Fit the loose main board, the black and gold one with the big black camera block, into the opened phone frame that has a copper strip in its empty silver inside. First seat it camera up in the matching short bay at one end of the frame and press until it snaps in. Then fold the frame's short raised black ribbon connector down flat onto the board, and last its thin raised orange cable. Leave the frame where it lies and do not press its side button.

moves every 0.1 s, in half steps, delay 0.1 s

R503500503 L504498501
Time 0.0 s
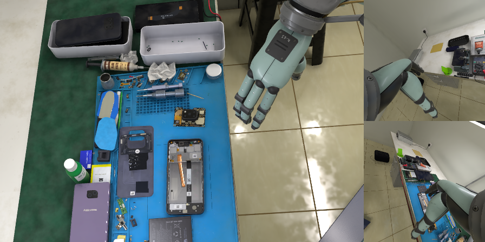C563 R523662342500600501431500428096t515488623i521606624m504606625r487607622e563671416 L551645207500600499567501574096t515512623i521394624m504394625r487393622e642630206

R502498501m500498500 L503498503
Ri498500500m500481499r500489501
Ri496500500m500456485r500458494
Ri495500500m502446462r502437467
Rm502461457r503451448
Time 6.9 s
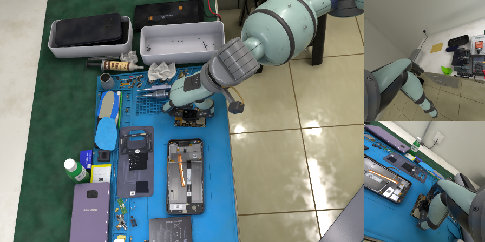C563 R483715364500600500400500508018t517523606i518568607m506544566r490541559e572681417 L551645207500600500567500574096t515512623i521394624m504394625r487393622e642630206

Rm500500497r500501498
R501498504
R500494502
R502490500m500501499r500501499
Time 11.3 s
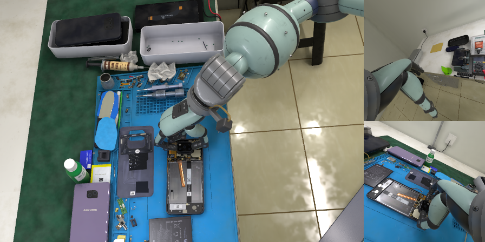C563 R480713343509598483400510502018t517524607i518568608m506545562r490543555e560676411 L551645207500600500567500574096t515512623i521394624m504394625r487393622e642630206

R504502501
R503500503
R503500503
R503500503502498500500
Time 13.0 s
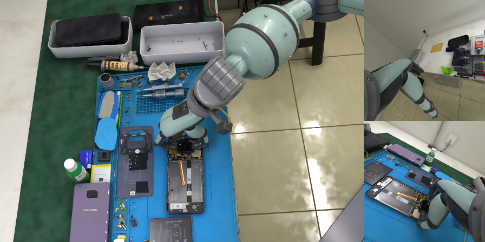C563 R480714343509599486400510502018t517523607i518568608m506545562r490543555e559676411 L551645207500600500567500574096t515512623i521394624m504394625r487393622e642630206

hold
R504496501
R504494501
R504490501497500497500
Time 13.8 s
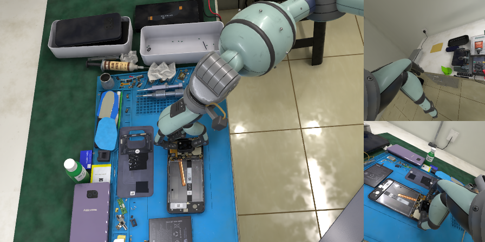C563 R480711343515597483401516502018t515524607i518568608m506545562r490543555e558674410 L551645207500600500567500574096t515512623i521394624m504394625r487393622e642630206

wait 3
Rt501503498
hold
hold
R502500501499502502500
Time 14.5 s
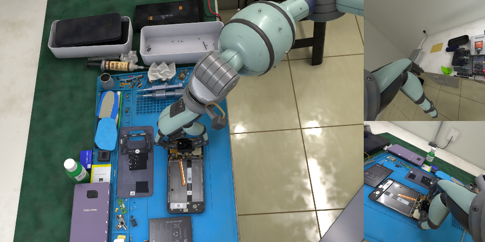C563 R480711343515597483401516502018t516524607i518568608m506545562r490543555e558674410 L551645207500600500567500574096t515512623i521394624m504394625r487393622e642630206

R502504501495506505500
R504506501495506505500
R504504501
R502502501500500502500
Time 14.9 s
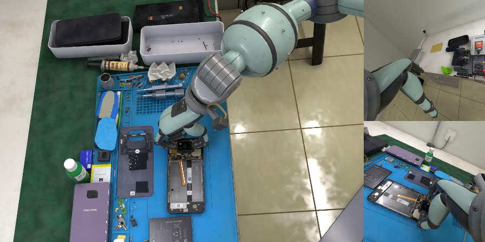C563 R480712343511597480401513505018t516524607i518568608m506545562r490543555e560677411 L551645207500600500567500574096t515512623i521394624m504394625r487393622e642630206

R502502501
R502502501
hold
R505502503
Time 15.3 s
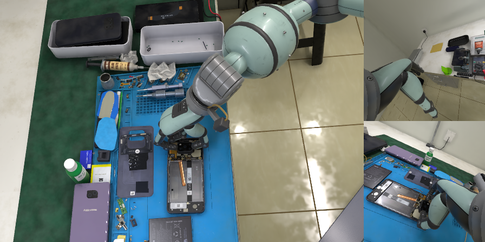C563 R480713343511598481401512505018t516523607i518568608m506545562r490543555e560677411 L551645207500600500567500574096t515512623i521394624m504394625r487393622e642630206

hold
R503500503502500500500
R502500501
R502500501502500500500
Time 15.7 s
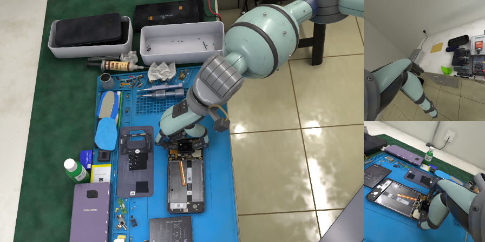C563 R480713343511598482401512505018t516524607i518568608m506545562r490543555e560676411 L551645207500600500567500574096t515512623i521394624m504394625r487393622e642630206

R504500501502500500500
R504502501
hold
R502504501
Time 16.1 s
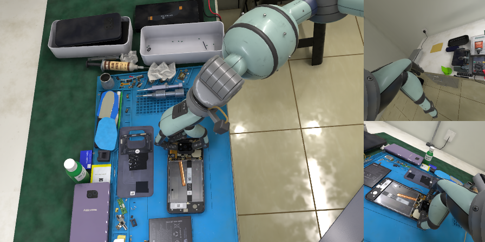C563 R480713343511598483401512506018t516524607i518568608m506545562r490543555e559676411 L551645207500600500567500574096t515512623i521394624m504394625r487393622e642630206

R503498503
L502500501
hold
hold
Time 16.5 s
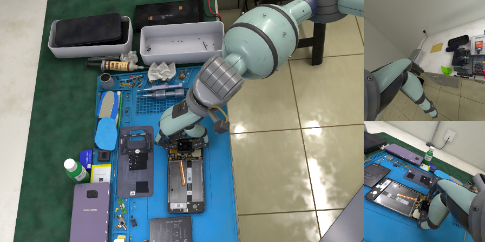C563 R480713343511598483401512506018t516524607i518568608m506545562r490543555e559676411 L551645207500600500567500574096t515512623i521394624m504394625r487393622e642630206

Rt500503497i500496499
hold
R502498500
R502494501
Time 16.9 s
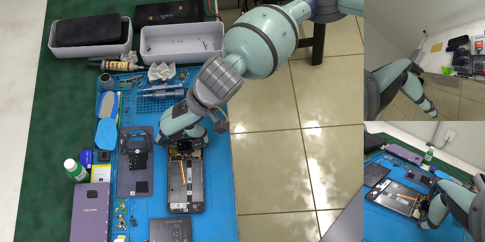C563 R480713343511598483401512506018t517524606i517569608m506545562r490543555e559676410 L551645207500600500567500574096t515512623i521394624m504394625r487393622e642630206

R502492501498498500500
R503490503496496501500
R505492503494496501500
hold
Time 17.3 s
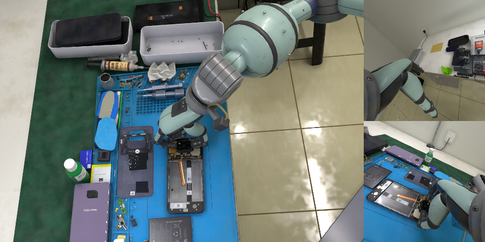C563 R480712343511598481401512504018t517524606i517569608m506545562r490543555e560677411 L551645207500600500567500574096t515512623i521394624m504394625r487393622e642630206

hold
hold
hold
R502498501
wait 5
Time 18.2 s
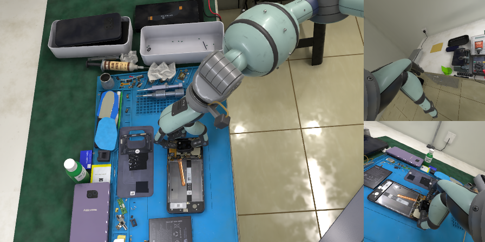C563 R480712343511598481401512503018t517524606i517569608m506545562r490543555e560677411 L551645207500600500567500574096t515512623i521394624m504394625r487393622e642630206

R504500501501498506500
R506502499503496514500
R506502499503496512500
R504502501
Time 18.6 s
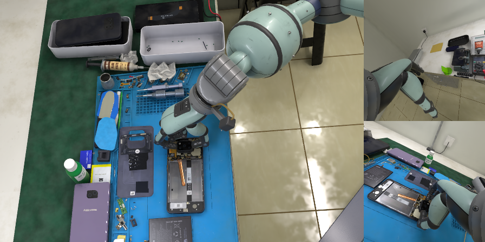C563 R480712343505598482400506502018t517524606i517569608m506545562r490543555e561678411 L551645207500600500567500574096t515512623i521394624m504394625r487393622e642630206

R502504501
hold
hold
R503500503
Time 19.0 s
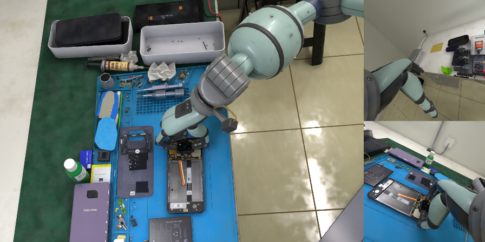C563 R480713343505598483400505501018t517524606i517569608m506545562r490543555e562678411 L551645207500600500567500574096t515512623i521394624m504394625r487393622e642630206

hold
R503500503502500500500
hold
R502500501502500501500t499502499i501494498
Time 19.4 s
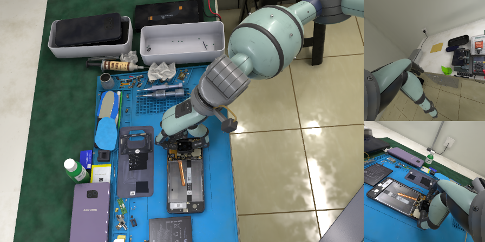C563 R480713343505599484400505501018t517524606i517569608m506545562r490543555e562678411 L551645207500600500567500574096t515512623i521394624m504394625r487393622e642630206

R504500501502500501500
R504500501502500500500
hold
R502502501
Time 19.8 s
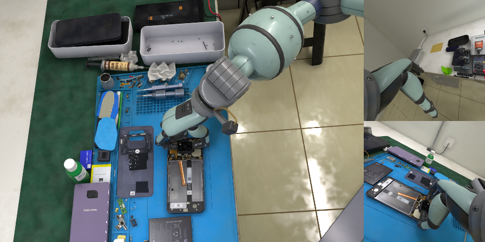C563 R480714343505599485400505502018t516524607i517569608m506545562r490543555e561678411 L551645207500600500567500574096t515512623i521394624m504394625r487393622e642630206

hold
R502502501
R502502501
hold
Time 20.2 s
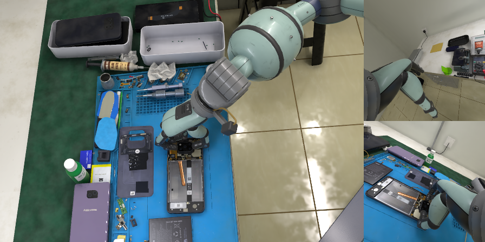C563 R480714343505599485400505502018t516524607i517569608m506545562r490543555e561678411 L551645207500600500567500574096t515512623i521394624m504394625r487393622e642630206

R502502501
hold
R503498503
L502500501
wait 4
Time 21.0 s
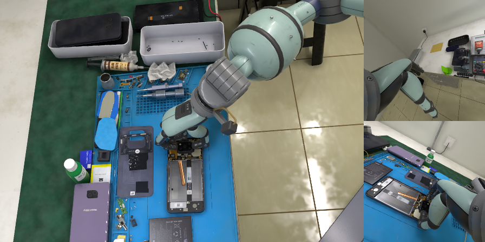C563 R480714344505599485400505502018t516524607i517569608m506545562r490543555e562678411 L551646207500600500567500574096t515512623i521394624m504394625r487393622e643630206

Rt500502499i501495499
R504498499t500501500i500498500
Rt500499500i500501500
hold
Rt500499500
Rt500498500i500501500
Rt500497500i500503500
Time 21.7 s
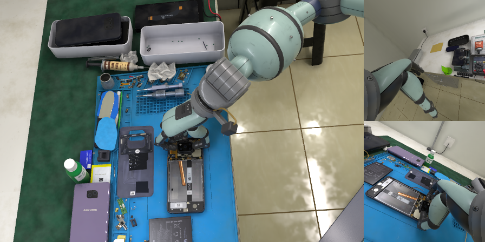C563 R480714343505599485400505502020t516523607i517570608m506545562r490543555e561678411 L551646206500600500567500574096t515512623i521394624m504394625r487393622e643630206

Rt500498500i500504500
Ri500502500
hold
Ri499501500
R503494503
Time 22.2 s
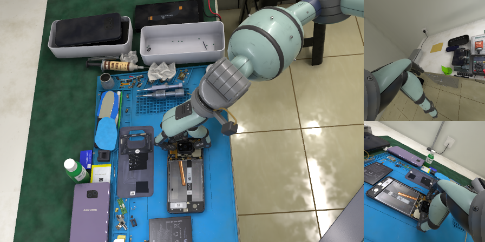C563 R480714343505599485400505502024t516520607i517573608m506545562r490543555e561678411 L551645206500600500567500574096t515512623i521394624m504394625r487393622e643630206

R502486501500500500500
R504478499502500501500m500499503r500499503
R503472497507500503500m500498507r500498506
R506466490509498504500m500499508r500498508
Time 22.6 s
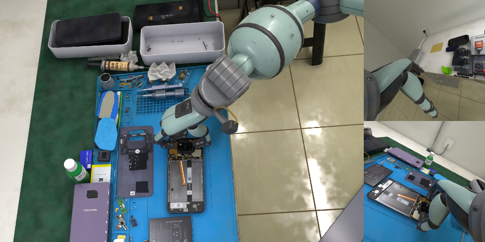C563 R480711343504599487400504502024t516520607i516574608m506544564r490542557e561677411 L551645207500600500567500574096t515512623i521394624m504394625r487393622e643630206

R508462480511498504500m500500506
R511472469513498503500m500500505r500499504
R514484462513498503500i500499500m500500503
R513492468511498504500r500500502
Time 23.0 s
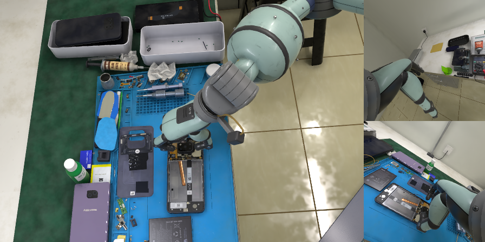C563 R481705337501600497400501501023t516520607i516574608m506543573r490540565e553669409 L551645207500600500567500574096t515512623i521394624m504394625r487393622e643630206

R510496481507498503500
R507498494t501500500m500500501
hold
hold
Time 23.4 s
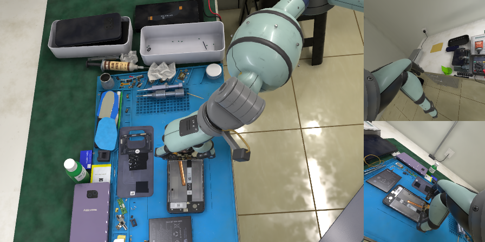C563 R482704334500600500400500501023t516520607i516573608m506543574r490540566e550664408 L551646207500600500567500574096t515512623i521394624m504394625r487393622e643630206

hold
Rt502502500i500503501
Rt523514503i500516507m499502514r500499505
Rt543533497i501543505m498524543r499506530
Rt546551484i504555495m498575545r495544553
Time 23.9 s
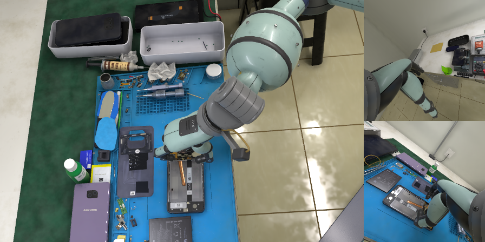C563 R482704334500600500400500501021t532528610i516585614m505543585r490539570e550664408 L551645206500600500567500574096t515512623i521394624m504394625r487393622e643630206

Rt525559470i508548482m499604509r494590535
Rt499552468i509525484m500581482r494590501
R507498504i506510491
Rt492511493i502500500m500504496r499518487
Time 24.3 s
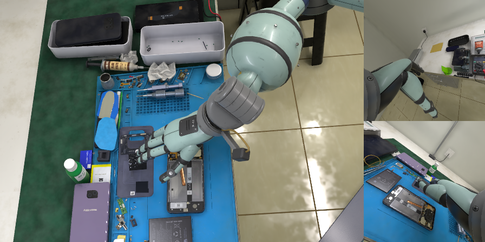C563 R482704334500600500400500501031t564600574i526641599m504651604r483635607e550665408 L551646206500600500567500574096t515512623i521394624m504394625r487393622e643630206

Rt494496506i495480517m500479515r500502498
Rt493481513i491448529m500433520r501466516
Rt484468513i493420522m501404486r505418505
Rt473459504i497433508m502423458r507410464
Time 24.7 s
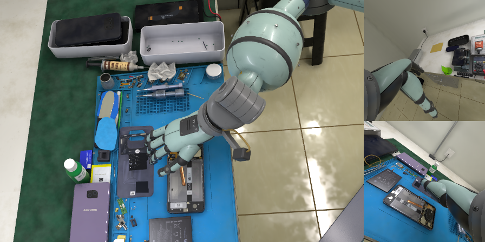C563 R482704334500600500400500501000t552584587i517590628m504579621r485596620e550665408 L551646206500600500567500574096t515512623i521394624m504394625r487393622e643630206

Rt471463495i500463498m501465458r505444447
Rt479474493i501485497r502485462
Rt490489496i500494499m501498493
Rt497496499i500496499m501499494r500500497
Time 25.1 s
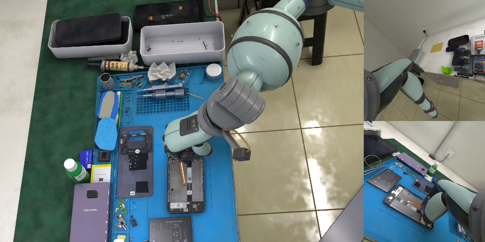C563 R482704334500600500400500501000t523547582i517551625m506544579r490540567e550665408 L551645207500600500567500574096t515512623i521394624m504394625r487393622e643630206

R503502505t498498499
R503510505500498500500i500498499m500500498
R503518505
R503520505
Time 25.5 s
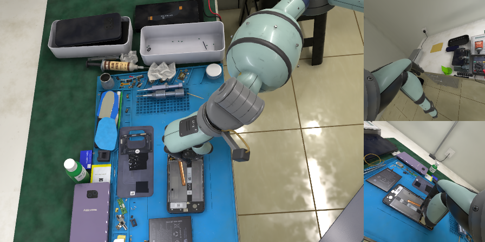C563 R482706334500600500400500500000t522544580i517546624m506543575r490540566e551665408 L551645207500600500567500574096t515512623i521394624m504394625r487393622e643630206

R504516509e488484493
R505508513
R504502518
R506502517 L503498503
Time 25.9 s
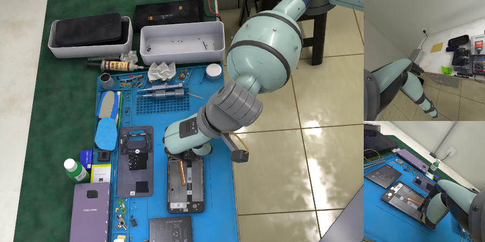C563 R481709335500600500400500500000t522544580i518546624m506543575r490540566e551665408 L551645206500600500567500574096t515512623i521394624m504394625r487393622e643630206

R506502517
R505502513
R504502509
R503504505
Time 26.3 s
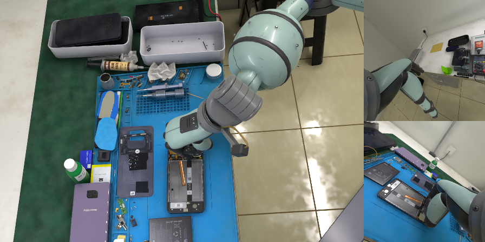C563 R481710338500600500400500500000t522544580i518546624m506543575r490540566e554668410 L551645207500600500567500574096t515512623i521394624m504394625r487393622e643630206

hold
R505502503500500500500
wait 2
R503490503
R501476504i499503501
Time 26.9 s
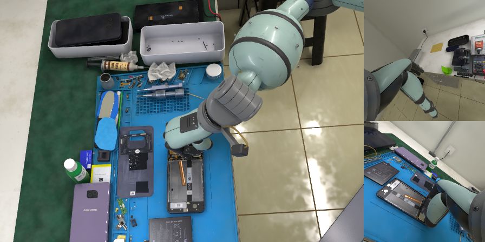C563 R481710338500600500400500500000t521544580i518545624m506543575r490540566e554668410 L551645207500600500567500574096t515512623i521394624m504394625r487393622e643630206

R490466502
R477468499i500502501
R463478498e456430479
R455488500e455428476
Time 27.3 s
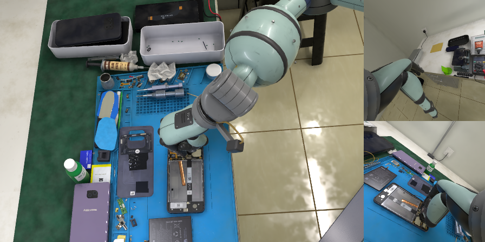C563 R477704338500600500400500500000t521544581i517548624m506543575r490540566e550663408 L551645207500600500567500574096t515512623i521394624m504394625r487393622e643630206

R458500506500500500500e465462471
R467506510e475494471
R486512509e485506479
R500516508e490512484
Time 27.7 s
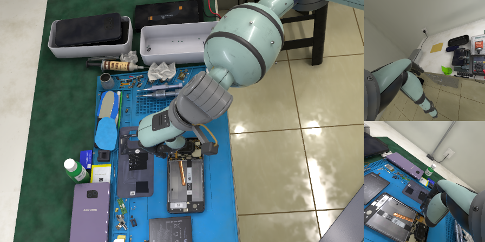C563 R468704337501600501400501500000t521545581i518548625m506543575r490540566e546658405 L551645207500600500567500574096t515512623i521394624m504394625r487393622e643630206

R512514509
R521508510
R527502510
R529500510e500504498
